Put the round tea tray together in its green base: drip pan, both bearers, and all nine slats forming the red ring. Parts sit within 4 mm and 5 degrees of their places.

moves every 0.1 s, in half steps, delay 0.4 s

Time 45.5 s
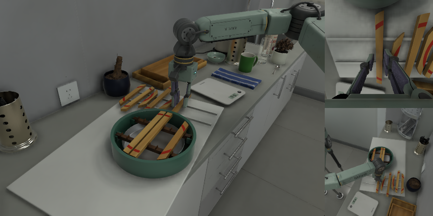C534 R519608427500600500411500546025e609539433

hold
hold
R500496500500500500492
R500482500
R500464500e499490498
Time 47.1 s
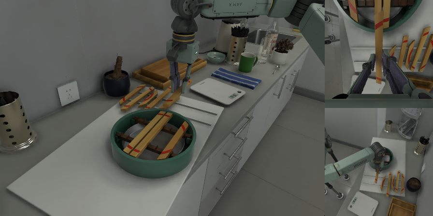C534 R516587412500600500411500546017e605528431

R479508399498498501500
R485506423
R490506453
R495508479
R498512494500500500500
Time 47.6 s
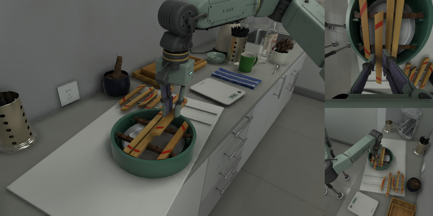C534 R509590382500600501411500546017e587524428

hold
hold
hold
R501506502
R501512502
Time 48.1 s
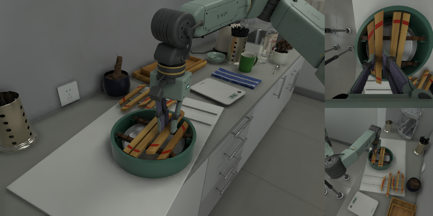C534 R507592370500600500411500545017e578524426

R500518500
R498520501
R500518500
R500512500498500501510
R500504500500500500505
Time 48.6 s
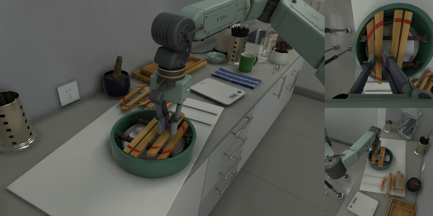C534 R507594370500600500411500545017e578525426

R501500502500500500500
R500500500
hold
hold
hold
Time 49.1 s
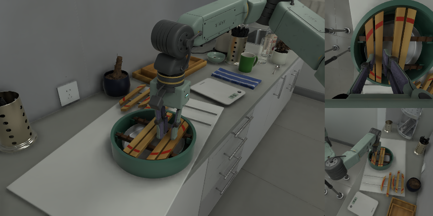C534 R507597370500600500411500545021e577526427

R500490506
R501480516500502500500
R504478545500504500500
R506482574500506500504
R507492597500506500500
R507502609500506500505
R510508617502508499500
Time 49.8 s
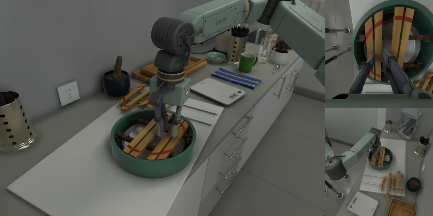C534 R507596371500600500411500545022e579526427

R510508617502508499500
R508512613502508499500
R506516614502508499500
R508520607500506500500
R508522601500506500500
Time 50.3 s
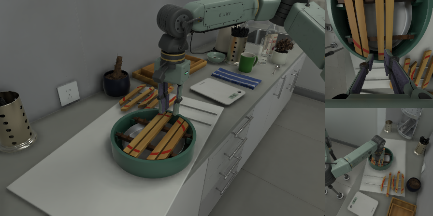C534 R509594397500600500414500550027e593528430

R506518576502506499500
R503514547
R501512523
R501514508
hold
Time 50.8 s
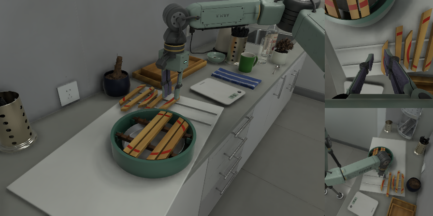C534 R511598427500600499417501556027e601533432

R499504498
hold
hold
R500512500
R499524498501502502500
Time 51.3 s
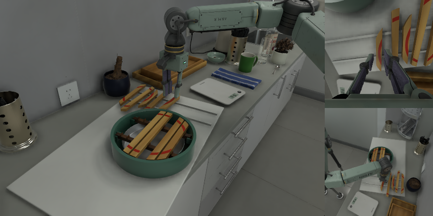C534 R512602433500600500418500557027e602535433

R497530499
R498528501
R500518500
hold
hold
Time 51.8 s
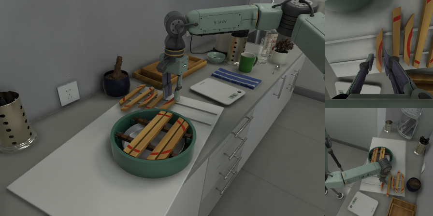C534 R512605433500600500418500558027e602536433

R500498500500500500484
hold
R500500500
hold
hold
hold
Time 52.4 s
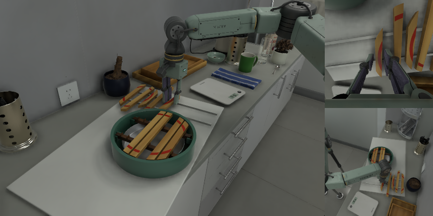C534 R512608433500600500418500558027e602538433

R500498500
R501486496500500500492
R501470489
R501450472500498500500
R505438452500496500500
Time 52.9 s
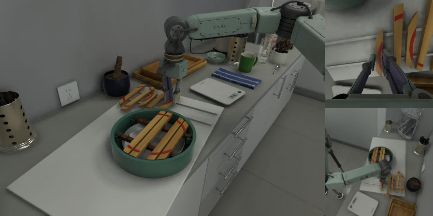C534 R512608433500600500418500558017e602538433

R505440427500496500500
R508454409499494498500
R508474398497492499500
R507488390497492499500
R507494390497494499500
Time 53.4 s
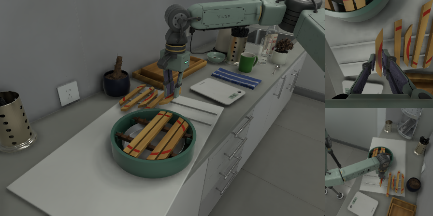C534 R512597425499600501417499556017e603533432

R508496386499494498500
R508498386500492500500
R509498389498492501500
R508498392498494501500
R508496403497494499500
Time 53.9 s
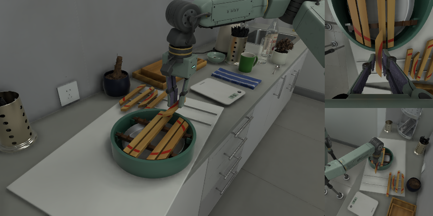C534 R514592397500600500414500551017e599526430

R506498424e452510495
R504500454498498501500e465534503
R501506478498498501500e480530504
R500512494e490516501
R500510500
